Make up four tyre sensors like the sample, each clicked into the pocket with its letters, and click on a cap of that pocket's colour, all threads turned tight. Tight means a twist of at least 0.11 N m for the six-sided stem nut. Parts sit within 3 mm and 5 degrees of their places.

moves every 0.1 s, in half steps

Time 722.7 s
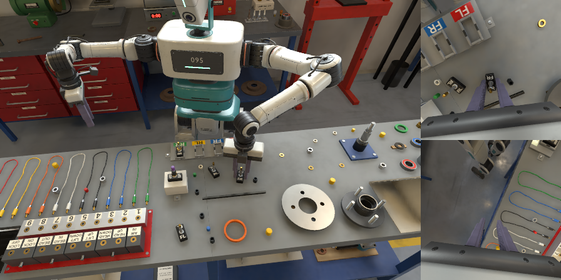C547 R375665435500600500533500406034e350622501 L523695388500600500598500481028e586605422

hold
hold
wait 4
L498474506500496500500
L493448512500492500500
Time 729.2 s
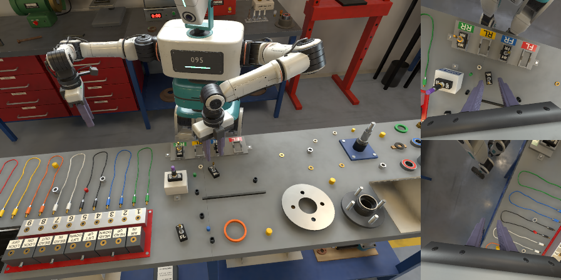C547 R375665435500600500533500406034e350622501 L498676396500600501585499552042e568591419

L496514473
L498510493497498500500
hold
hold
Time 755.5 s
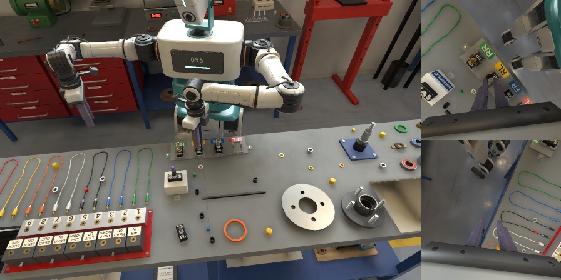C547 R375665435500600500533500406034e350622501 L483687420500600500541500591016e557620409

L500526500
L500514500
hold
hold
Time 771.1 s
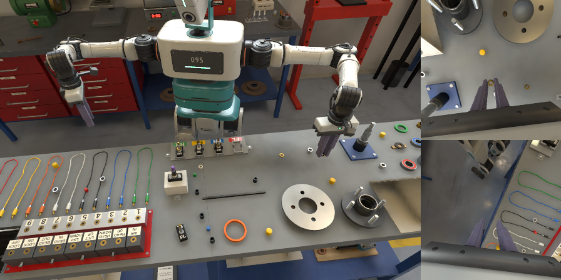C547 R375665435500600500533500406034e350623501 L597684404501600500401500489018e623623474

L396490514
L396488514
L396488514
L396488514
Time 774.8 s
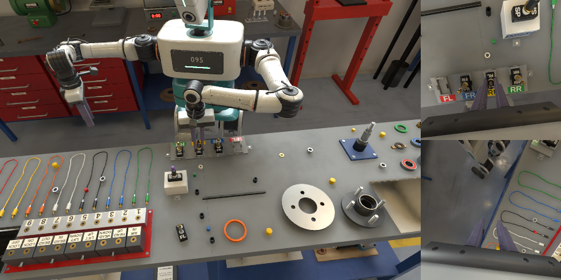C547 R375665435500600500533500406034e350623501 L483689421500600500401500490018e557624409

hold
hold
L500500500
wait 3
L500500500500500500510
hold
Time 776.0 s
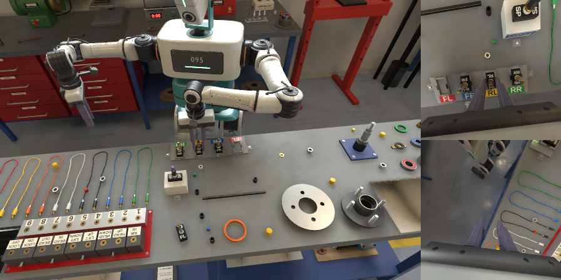C547 R375665435500600500533500406034e350623501 L483688421500600500401500489028e557624409

L500446487500484500504
L500438464500474500500
L501446439500466500500
L500472418501462498500
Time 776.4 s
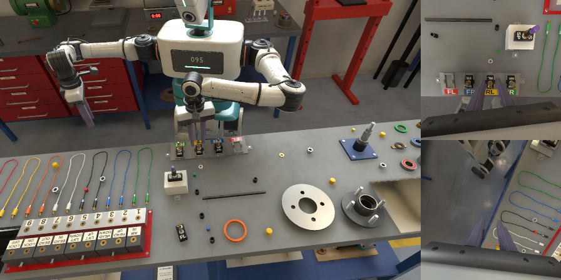C547 R375665435500600500533500406034e350623501 L483676413500600500404500471032e557618409

L500494405500462500500
L501502400500462500500
L499502402498462499500
L499504402498462499500
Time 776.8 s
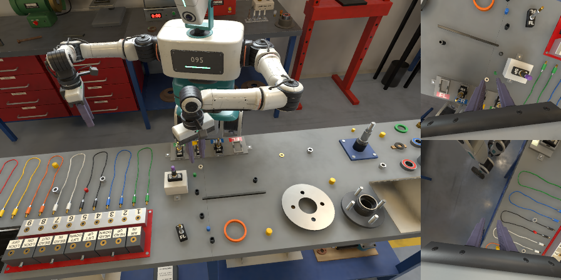C547 R376665435500600500533500406034e350623501 L482675392500600501417501444032e555617409

L500510405497462500500
L499528415497462500500
L498546432497464500500
L498562458497472500500
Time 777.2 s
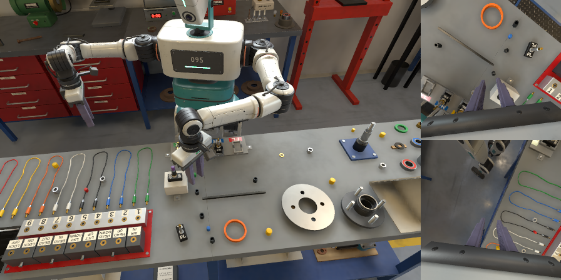C547 R375665435500600500533500406034e350623501 L482681374500600501436501423032e548620409

L499562482497480500500
L499540494497488500500
L500516500
L500506500
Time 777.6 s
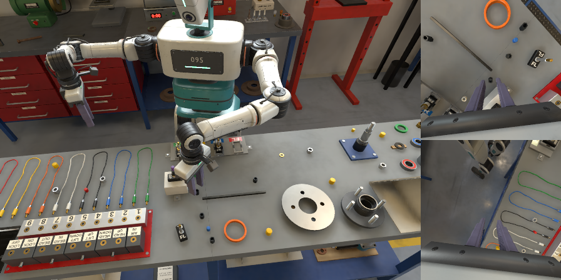C547 R375665435500600500533500406034e350623501 L482690371500600500444500417032e547624408

hold
hold
hold
L499516502
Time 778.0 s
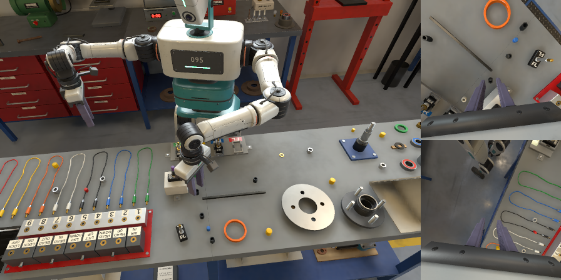C547 R375665435500600500533500406034e350623501 L482690371500600500444500417032e547624408

L500532503
L500530503
L500520500
L500510500
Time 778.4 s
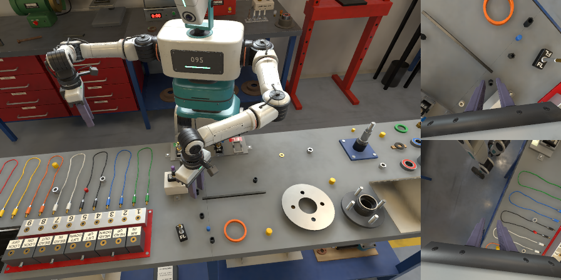C547 R375665435500600500533500406034e350623501 L482696371500600500444500417032e548627408

hold
hold
L500500500500500500468
hold
hold
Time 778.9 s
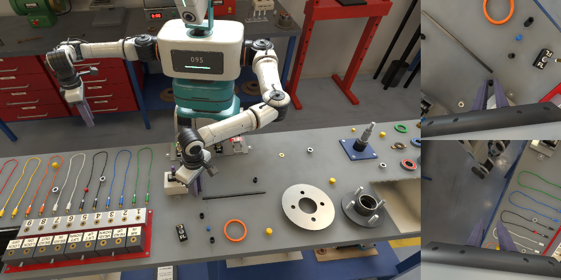C547 R375665435500600500533500406034e350623501 L482696372500600500444500417014e548627408

hold
hold
hold
L500476503
L500452510
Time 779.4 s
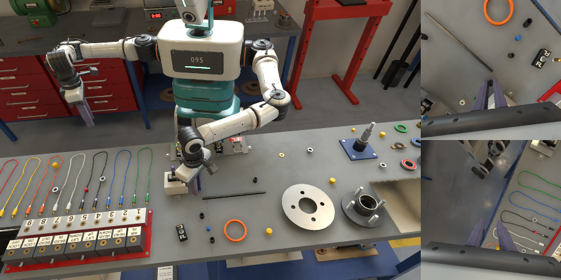C547 R375665435500600500533500406034e350623501 L482694372500600500444500417013e548626408

L500438536500502500500
L501438562
L500450582501502498500
L500464595503502500500
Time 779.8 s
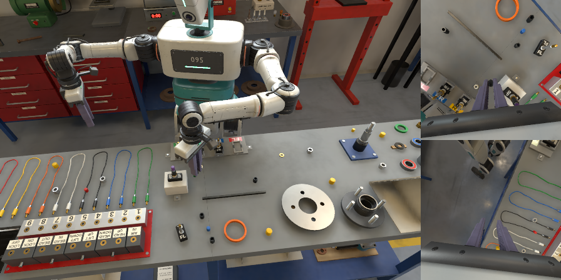C547 R376665435500600500533500406034e350623501 L482681386500600499443499418013e553620409

L501474601503504500500
L501474601
L501474601
L501478601503502500500
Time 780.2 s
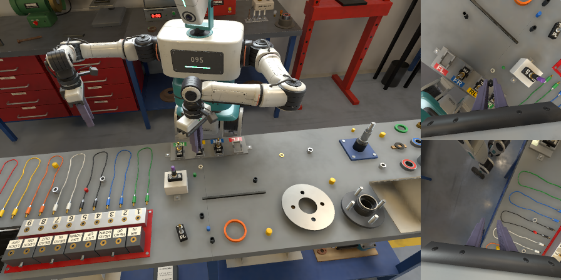C547 R375665435500600500533500406034e350623501 L482675408500600499441499419013e557617409

L499490587503504500500
L500502567
L499510540
L500510516
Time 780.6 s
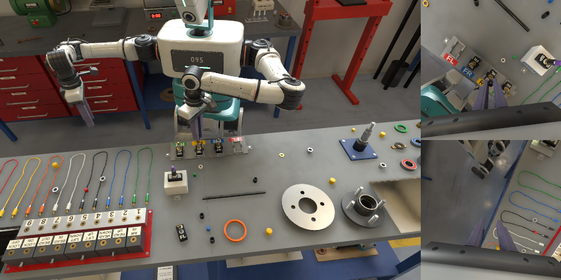C547 R375665435500600500533500406034e350623501 L483675420500600500440500420013e557617409

L500506503
hold
hold
hold
L500504500
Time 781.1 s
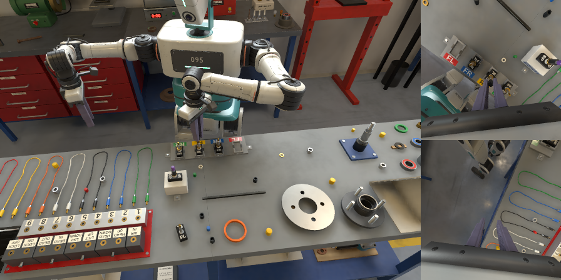C547 R375665435500600500533500406034e350623501 L483676420500600500440500420013e557617409

L500510500
L500518500
L500522500
L500526500
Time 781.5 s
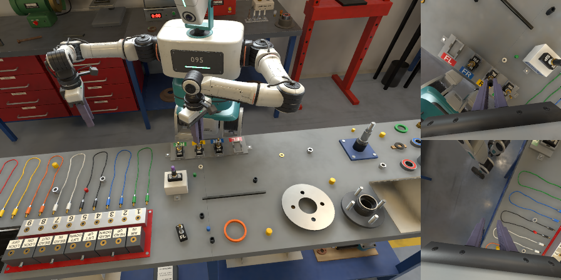C547 R375665435500600500533500406034e350623501 L483680420500600500440500420013e557619409

L500528500
L500528500
L500524500
L500514500
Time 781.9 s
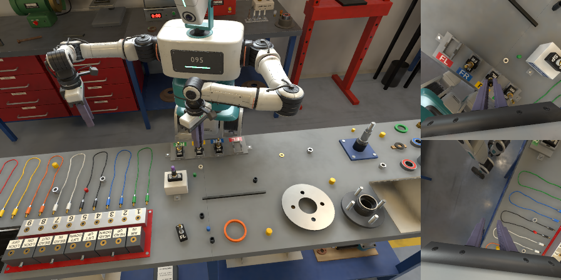C547 R375665435500600500533500406034e350623501 L483685421500600500440500420013e557622409

hold
hold
L500502500500544500500
L500502500500588500500e497496500
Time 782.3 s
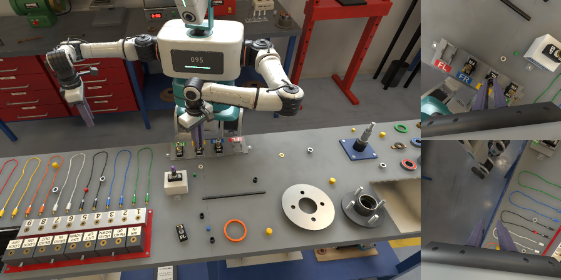C547 R375665435500600500533500406034e350623501 L483685420500600500424500435013e557622409

L500502500500604500500
L500502500500606500500
L500502500500606500500
L500502500500604500500
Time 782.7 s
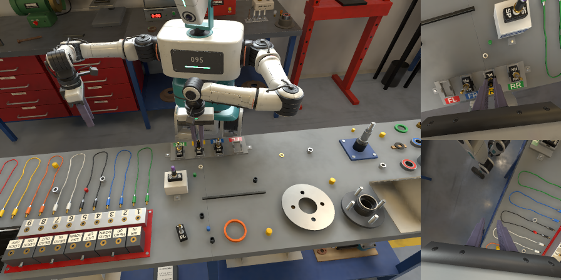C547 R375665435500600500533500406034e350623501 L483685420500600500400500509013e557622409

L500502500500604500500
L500502500500606500500
L500502500500606500500
L500502500500604500500
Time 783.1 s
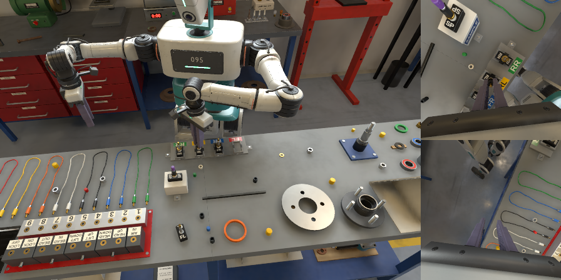C547 R375665435500600500533500406034e350623501 L483685420500600500436500577013e557623409

L500502500500604500500
L500502500500606500500
L500502500500606500500
L500502500500604500500
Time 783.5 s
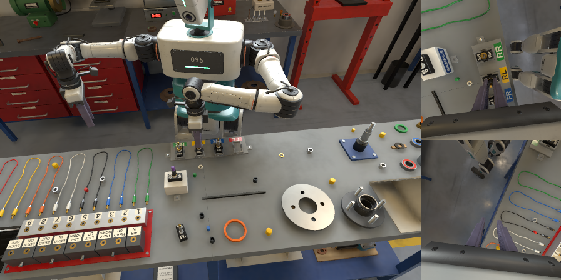C547 R375665435500600500533500406034e350623501 L483686421500600500510500599013e556624409

L500502500500604500500
L500502500500606500500
L500502500500606500500
L500502500500604500500
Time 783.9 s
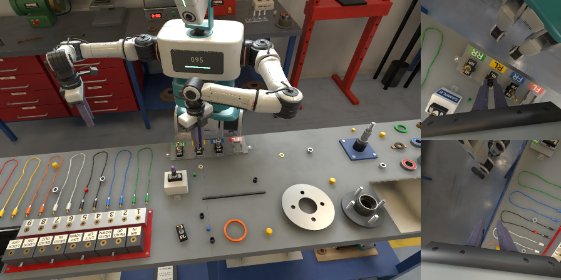C547 R375665435500600500533500406034e350623501 L483686421500600500578500563013e557625409

L500502500500604500500
L500502500500606500500
L500502500500606500500e500496500
L500502500500604500500
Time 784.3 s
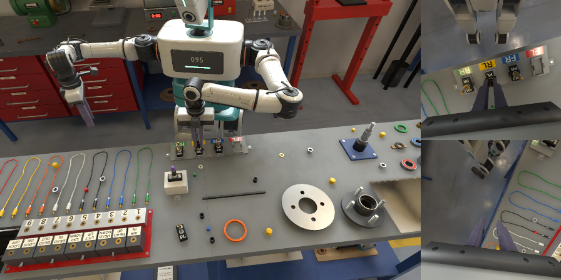C547 R376665435500600500533500406034e350623501 L483686421500600500599500488013e557625409

L500502500500604500500
L500502500500604500500
L500502500500604500500
L500502500500604500500
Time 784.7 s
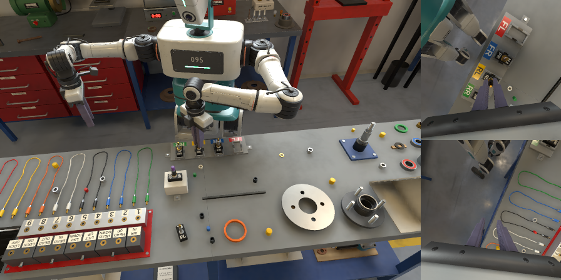C547 R375665435500600500533500406034e350623501 L483686421500600500562500421013e557625409

L500502500500606500500
L500502500500598500500
L500502500500560500500
L500502500500522500500
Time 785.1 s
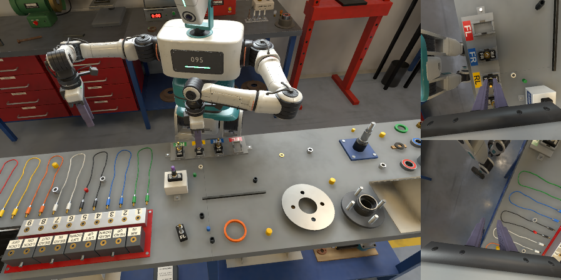C547 R375665435500600500533500406034e350623501 L483686421500600500511500401013e557625409

hold
hold
L500502500500498500510
L500500500500490500500
L500500500500454500500
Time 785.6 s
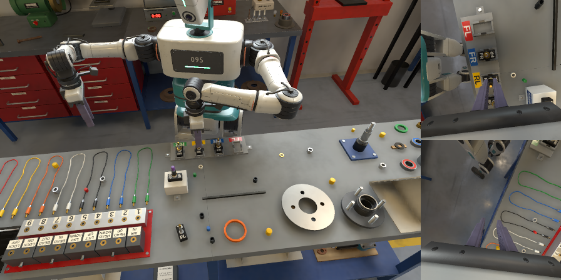C547 R375665435500600500533500406034e350623501 L483686421500600500512500401013e557625409

L500500500500416500500
L500500500500398500500
L500500500500394500500
L500500500500394500500e503492500
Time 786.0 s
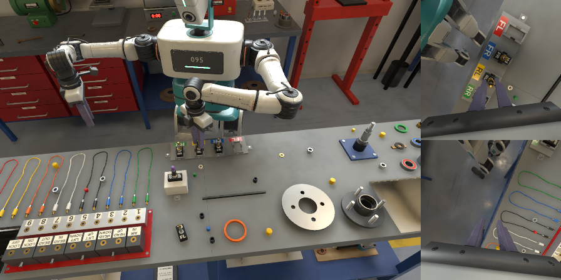C547 R375665435500600500533500406034e350623501 L483686420500600500574500432023e557625409

L500500500500394500500
L500500500500394500500
L498500499500394500500
L498500499500394500500
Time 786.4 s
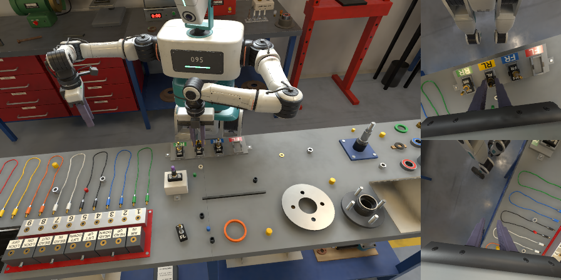C547 R376665435500600500533500406034e350623501 L483686420500600500600500506023e556624409

L500500500500394500500
L500500500500394500500
L500498500500394500500
L500500500500394500500
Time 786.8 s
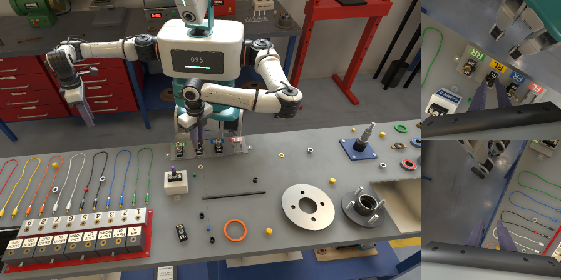C547 R375665435500600500533500406034e350623501 L483686420500600500564500576023e556624409

L500500500500394500500
L500500500500394500500e502492501
L500500500499394502500
L500500500499394502500
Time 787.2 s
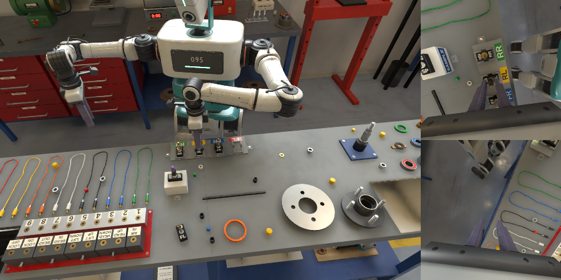C547 R375665435500600500533500406034e350623501 L482686420500600500489500599023e557623409

L502500501500394500500
L500500500500396500500
L500500500500396500500
L500500500500394500500
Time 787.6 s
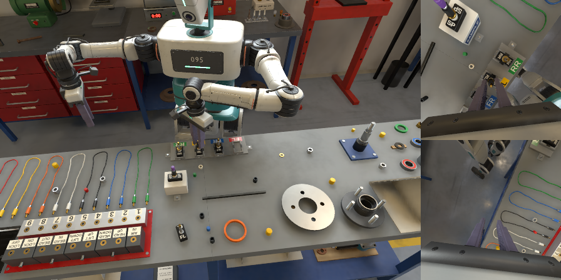C547 R375665435500600500533500406034e350623501 L483686420500600500421500562023e557623409

L500500500500394500500
L500500500500394500500
L500500500500394500500e500492500
L500500500500394500500
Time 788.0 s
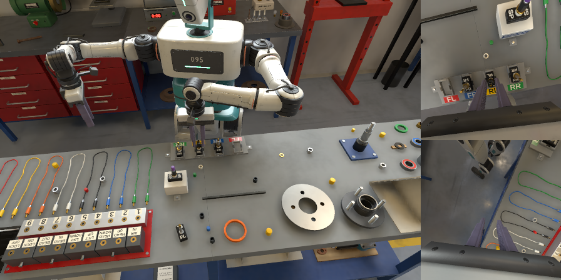C547 R375665435500600500533500406034e350623501 L483686420500600500401500486023e557622409

L500500500500402500500
L500500500500438500500
hold
hold
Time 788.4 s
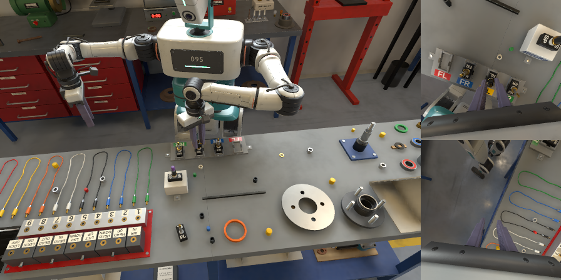C547 R375665435500600500533500406034e350623501 L483686420500600500419500442023e557622409

L500500500500500500477
hold
hold
hold
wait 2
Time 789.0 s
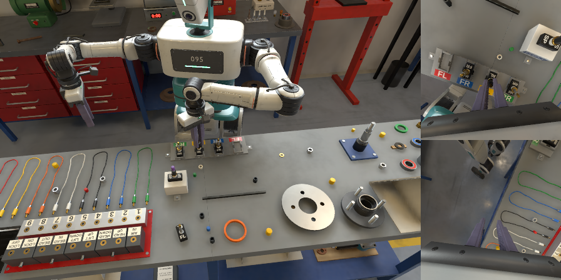C547 R376665435500600500533500406034e350623501 L483686420500600500419500442013e557622409

L499500502500508500500
L499500502500546500500
L500500500500586500500
L500500500500602500500
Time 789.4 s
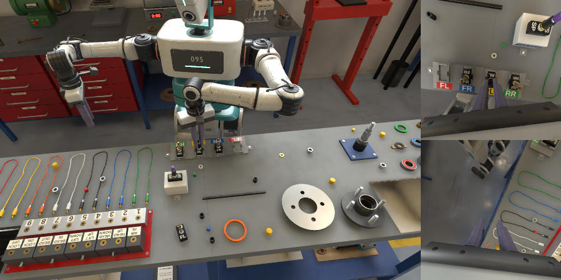C547 R375665435500600500533500406034e350623501 L483686420500600500404500472013e557622409

L500500500500604500500
L500500500500606500500
L500500500501606498500
L500500500500606500500
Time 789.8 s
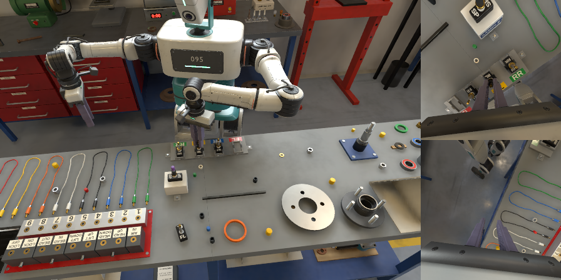C547 R375665435500600500533500406034e350623501 L482686420500600500409500541013e557623409

L502500501500606500500
L500500500500604500500
L500500500500604500500
L500500500500606500500
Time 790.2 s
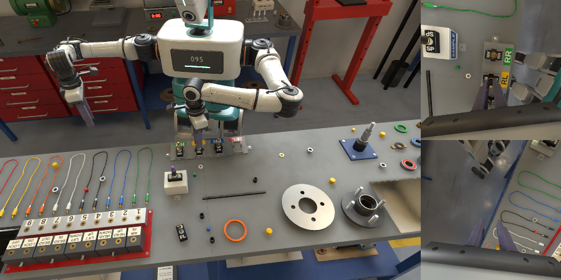C547 R375665435500600500533500406034e350623501 L482686420500600500475500597013e557624409

L500500500500606500500
L501500498500606500500
L501500498500606500500
L501500498500606500500
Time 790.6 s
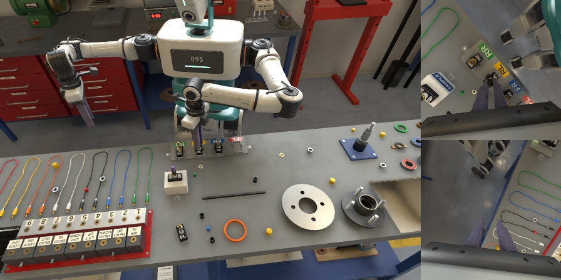C547 R375665435500600500533500406034e350623501 L482686421500600501544500590013e557624409

L501500498498606499500
L501500498498606499500
L501500498500606500500
L501500498500606500500
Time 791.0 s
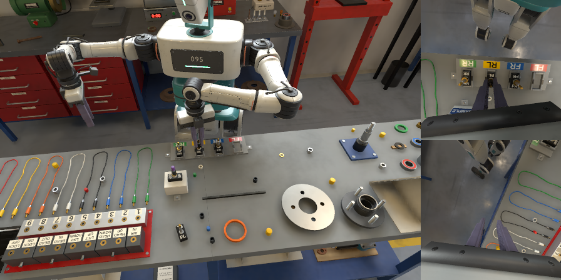C547 R375665435500600500533500406034e350623501 L483686421500600500598500521013e556625409

L501500498500604500500
L500500497500604500500
L500500497500606500500
L498500499499606502500
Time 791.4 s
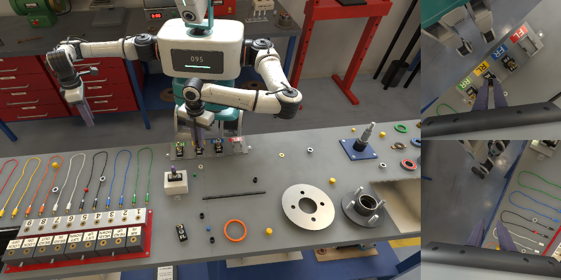C547 R375665435500600500533500406034e350623501 L483686421500600501588500453013e556625409

L498500499499606502500
L498500499500606500500
L498500499500598500500
L498500499500562500500
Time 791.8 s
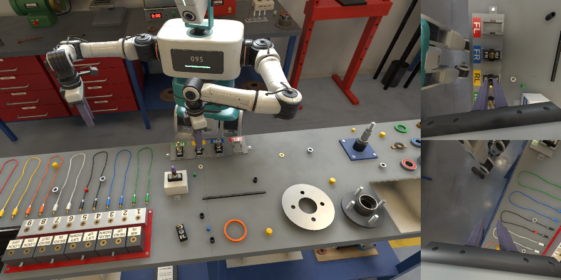C547 R376665435500600500533500406034e350623501 L483686421501600500520500402013e556626409

hold
hold
hold
L498500499502500501510
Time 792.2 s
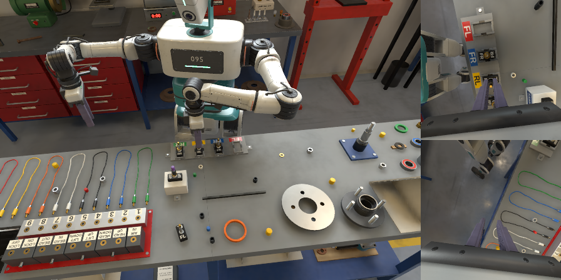C547 R376665435500600500533500406034e350623501 L483686420501600500510500400013e556626409

hold
hold
hold
hold
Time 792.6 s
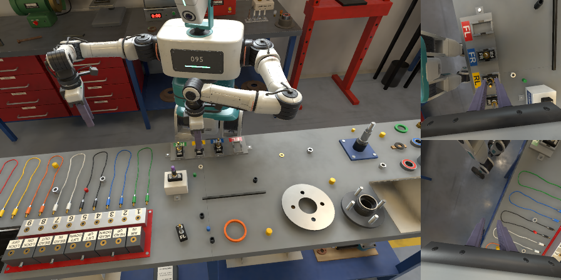C547 R375665435500600500533500406034e350623501 L483686420500600500510500400023e556626409

hold
L500500503500474500500
L500500503500432500500
L500500500500404500500e503492500
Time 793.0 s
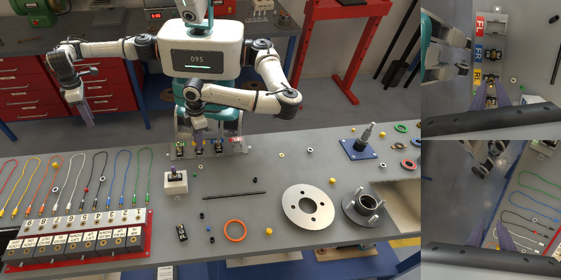C547 R375665435500600500533500406034e350623501 L482686421500600500542500409023e556626409

L500500500500396500500
L500500500500394500500
L500500500500394500500
L500500500500394500500
